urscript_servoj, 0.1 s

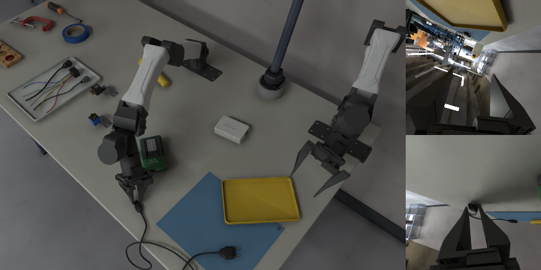R joints 18 56 53 34 67 -46, 630 -69 817, 41 55 -73, -90 37 -22, 22. L joints -10 -45 160 -5 75 7, 352 302 921, 94 -10 -33, 3 98 -20, 75. Camera 847 389 1713, -46 -40 -79, -63 78 -3
servoj([0.3225, 0.9813, 0.9205, 0.5855, 1.1652, -0.8013]) # right
rq_move(180) # right
servoj([-0.1816, -0.7894, 2.7940, -0.0887, 1.3010, 0.1188]) # left
rq_move(0) # left

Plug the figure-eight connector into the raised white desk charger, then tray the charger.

servoj([0.3223, 0.9835, 0.9205, 0.5792, 1.1650, -0.8066]) # right
